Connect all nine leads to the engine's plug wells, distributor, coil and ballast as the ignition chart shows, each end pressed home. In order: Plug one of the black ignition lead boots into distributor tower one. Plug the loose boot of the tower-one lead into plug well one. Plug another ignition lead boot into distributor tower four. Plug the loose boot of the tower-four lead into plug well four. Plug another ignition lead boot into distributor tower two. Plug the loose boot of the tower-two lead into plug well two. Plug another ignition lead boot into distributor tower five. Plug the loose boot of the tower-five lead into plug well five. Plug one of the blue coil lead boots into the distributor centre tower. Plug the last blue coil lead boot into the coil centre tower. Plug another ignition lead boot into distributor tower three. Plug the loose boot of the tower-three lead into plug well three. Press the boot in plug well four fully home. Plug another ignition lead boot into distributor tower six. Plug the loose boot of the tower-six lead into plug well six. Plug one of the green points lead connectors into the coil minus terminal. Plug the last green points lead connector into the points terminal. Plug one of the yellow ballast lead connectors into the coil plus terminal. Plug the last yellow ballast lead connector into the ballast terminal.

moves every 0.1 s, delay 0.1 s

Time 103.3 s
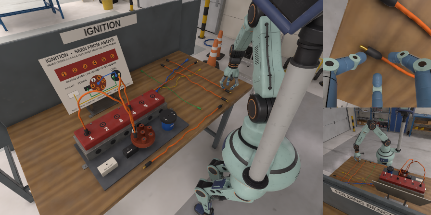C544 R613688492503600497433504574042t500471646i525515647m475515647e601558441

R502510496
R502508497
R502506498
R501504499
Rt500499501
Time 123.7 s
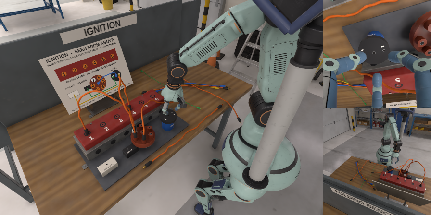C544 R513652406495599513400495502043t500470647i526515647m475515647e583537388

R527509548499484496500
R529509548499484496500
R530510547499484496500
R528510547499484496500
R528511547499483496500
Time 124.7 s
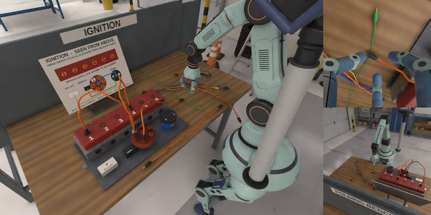C544 R545663460501600501420501440043t500470647i526515647m475515647e581542407

R527510538499486500500
R522508530500488500500
R515505519500492500500
R506502508
hold
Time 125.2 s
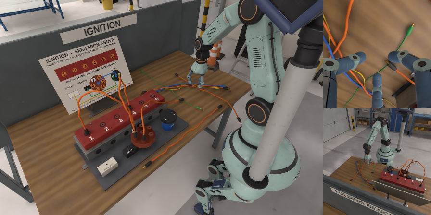C544 R555667473499600499431499427043t500470647i526515647m475515647e581545416

R500500500
hold
B501502500
B505508500
B511517500
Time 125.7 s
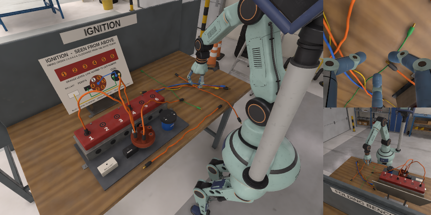C544 R555667473500600500431499427043t500470647i526515647m475515647e581545416

B516524500
B518528500
B518529500
B516526500
B513521500
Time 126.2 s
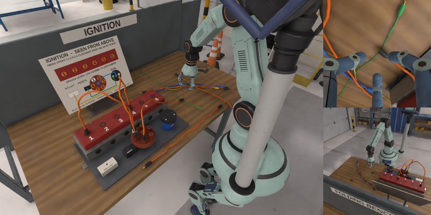C544 R538667467500600500431500427043t500470647i526515647m475515647e564545409

B509513500
hold
hold
hold
hold
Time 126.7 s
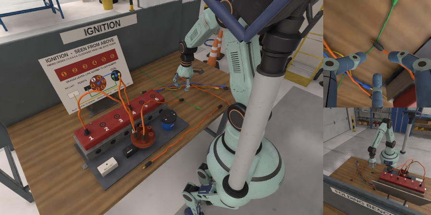C544 R535667466500600500431500427043t500470647i526515647m475515647e560545408

hold
hold
hold
R500502500
R497512498501502499500
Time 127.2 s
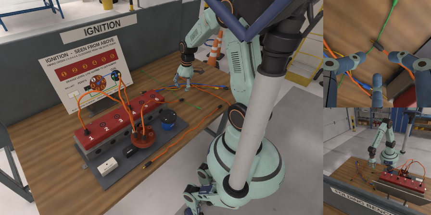C544 R534667466500600500431500427043t500470647i526515647m475515647e560545408

R493523496501505499500
R492528494501506499500
R493528495502506498500
R493528495502506498500
R493525495501505499500
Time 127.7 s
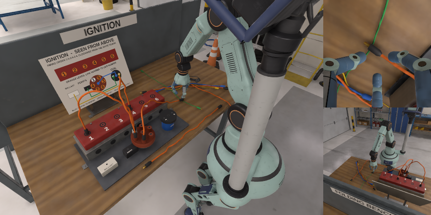C544 R531681463503600502424504435043t500470647i526515647m475515647e554551415

R495516496501503500500
hold
hold
hold
hold
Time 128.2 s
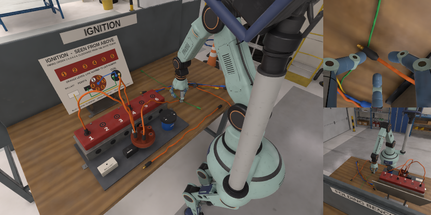C544 R529685463503600503422505437043t500470647i526515647m475515647e552553416

hold
R501500501
hold
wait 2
R503507502
R506513504
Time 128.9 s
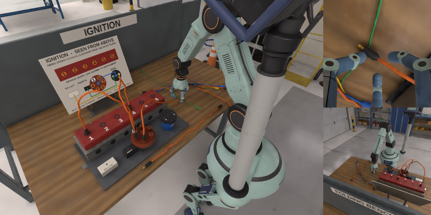C544 R530686463503600503422505437043t500470647i526515647m475515647e551553417

R506513504
R504510503
R503508502
R502506502
hold
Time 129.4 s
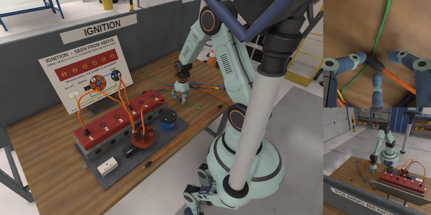C544 R532692465503600503422504437043t500470647i526515647m475515647e551556421

hold
hold
hold
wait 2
R500501500
R500502500
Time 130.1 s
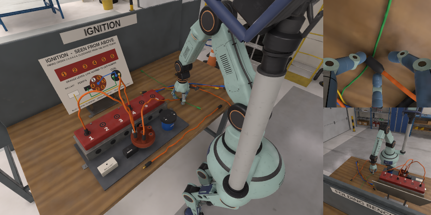C544 R532692465503600503422505437043t500470647i526515647m475515647e551556421

hold
hold
hold
hold
Rt500501500
hold
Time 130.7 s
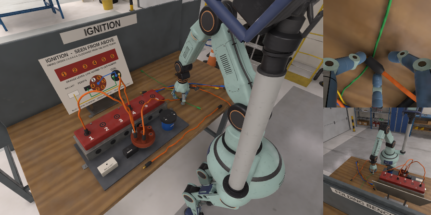C544 R532692465503600503422505437043t500470647i526515647m475515647e550557421

Ri496498501m503498501
hold
Rm503498501
Ri495497500m504498500
Ri495497500m505497500
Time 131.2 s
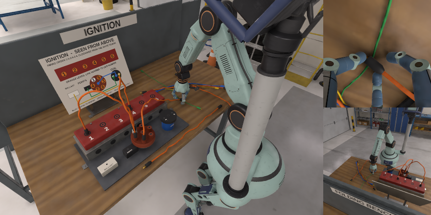C544 R533692465504600503422505437038t500470647i523513648m477513648e550557421

Ri495497499m505497499
Ri494497499m505497499
Ri495497499m505497499
hold
hold
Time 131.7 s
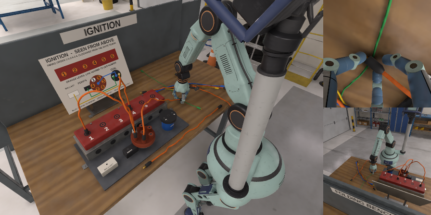C544 R533692465504600503422505437027t500470647i515509647m484509647e550557421

hold
R499496498504500494500
R498492497508500489500m502499500
R496490498510500488500
R496490499510500488500m501499500
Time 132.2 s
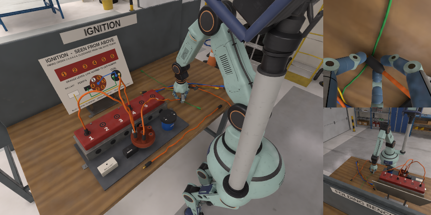C544 R532690464514598511424518438024t500471647i514508647m486508647e547555417

R497490498510500487500m501499499
R498490498511500487500
R497490499511500487500
R498490498510500487500m500500499
R498491498510500487500
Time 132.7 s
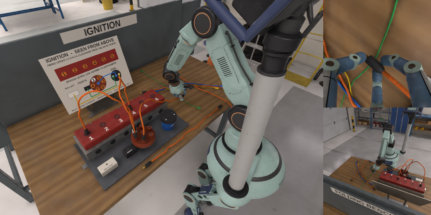C544 R532684464537588530432547444024t500471647i514508647m487508646e540556412

R498491498511500487500
R498491499511500487500
R498491499510500487500m500500501
R498491498510500487500
R498492498510500488500
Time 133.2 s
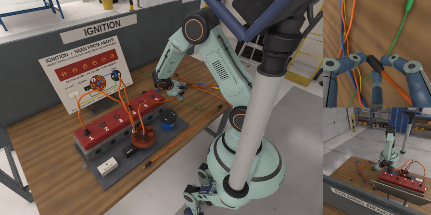C544 R531679464554572544444570455024t500471647i514508647m486508646e533560409

R499495499507500492500
hold
hold
hold
hold
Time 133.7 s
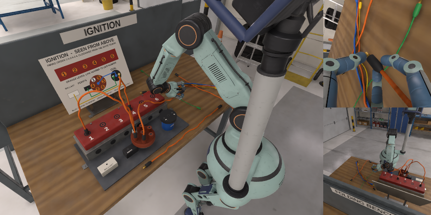C544 R531676464562560550453580462024t500471647i514508647m486508647e528563409

Rt500503501i498499499m502499499
R500500500
Rt500503501i498499500
Rt500505500i497499500m503498500
Rt500505500m503499500
Rt500506499i496499499m503499500
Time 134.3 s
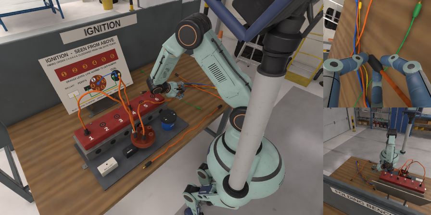C544 R531676464562560550453580462019t500476648i513507647m487507647e528563409

Rt500506499i495499498m504499499
Rt500507499m505498498
Rt500507498i496499498
hold
hold
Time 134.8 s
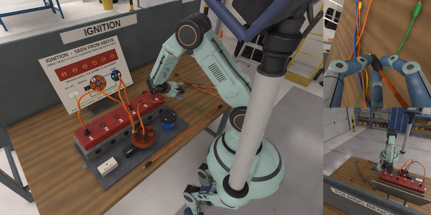C544 R531676464562560550453580462015t500483647i512508647m487508648e528563409

Rt500500499i500498499m501498499
hold
Rt500499499i499497498m500497498
Ri498497498m500496498
Rt500502499i497497498m501496498
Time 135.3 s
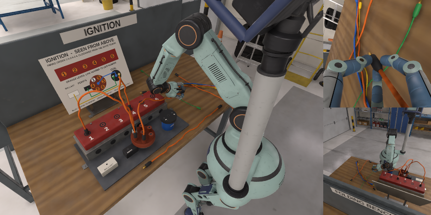C544 R531676464562560550453580462016t500481646i513507647m487508647e528563409

Rt500504500i496498499m504497498
hold
hold
hold
hold
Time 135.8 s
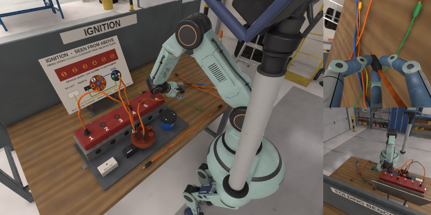C544 R531676464562560550453580462015t500482647i512506647m486506647e528563409

hold
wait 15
R500491500i498500499m502501499
R499481500t500508497i491496496m509497496
R496470499499499500500t500513494i484491491m516492491
R492462497497498501500t500516492i480488487m520488487
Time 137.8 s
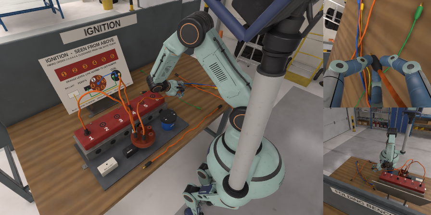C544 R531671464562560550453580462013t500484647i511507647m487507647e532559406

R485456492494496502500
R479454487492493502500m519489488
R474454484491491503500
R471457483490491504500
R469459483490492504500
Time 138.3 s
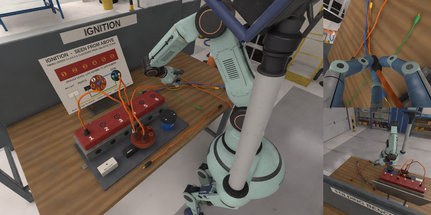C544 R520647457553570548455571446012t500484646i511506646m487506646e545546394

R468460483490492505500
R468461483490492505500
R468461483490492505500
R468462482490492506500
R467463481490492506500
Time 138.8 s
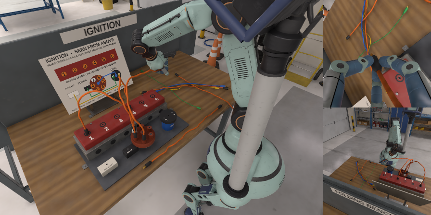C544 R502625447538583541459555427011t500484646i511506646m487506646e552541388

R466463480489492506500
R465465479488491506500
R464468479488490506500
R462471479488489506500
R460476479487489506500
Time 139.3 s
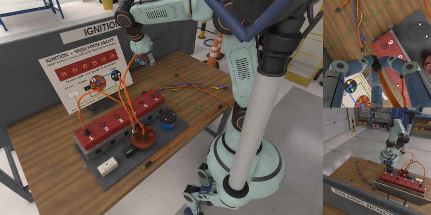C544 R482606435522594527468533411011t500484646i510506646m487506646e548543388

R458483480487489506500
R455492482486488505500
R454501484486487504500
R453511485486488504500
R453520486487488504500
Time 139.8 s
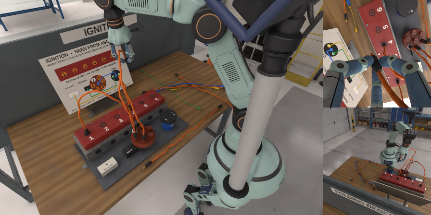C544 R460600425510599508486509401011t500484646i510506646m487506646e535551391

R457528486487489503500
R460535486487490503500
R464540485487491502500
R470543483487493502500
R475544479487496502500
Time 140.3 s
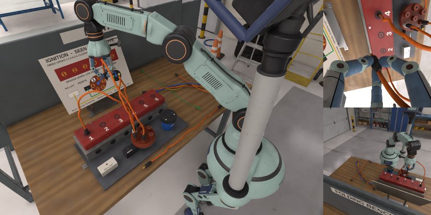C544 R436617415506598483509483402011t500484646i510506646m487506646e511577398

R481543474488498501500
R488542469489502499500
R495541466490505498500
R500542471492506498500i481491488m518488488
R504543479495505499500
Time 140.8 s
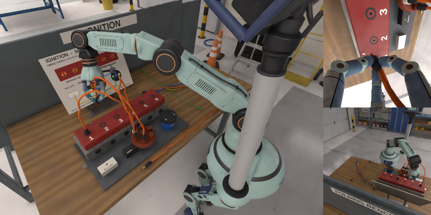C544 R428640398506593463508463408011t500484646i510506646m487506646e508581396

R504539487
R503529493500501500500
R501516497
R500505499
hold
